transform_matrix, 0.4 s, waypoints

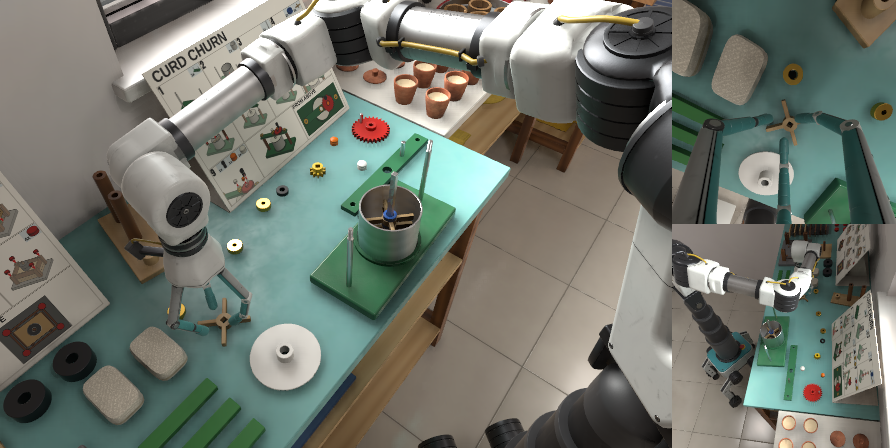R 502 -311 835, -1 0 -100, -77 -64 1, 39, tips 0 -26 200, 22 13 199, -22 13 200. Base. Camera 401 134 1556, -14 -63 -76, -98 22 0
matrix: 0.635 -0.772 -0.014 0.502 -0.772 -0.635 0.000 -0.311 -0.009 0.011 -1.000 0.835; gripper: 0.039; thumb: 0.000 -0.026 0.200; index: 0.022 0.013 0.199; middle: -0.022 0.013 0.200
base: 0.000 0.000 0.000

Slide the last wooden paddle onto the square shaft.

matrix: 0.640 -0.768 -0.001 0.502 -0.768 -0.640 -0.004 -0.312 0.002 0.003 -1.000 0.812; gripper: 0.038; index: 0.023 0.013 0.199; middle: -0.021 0.012 0.200
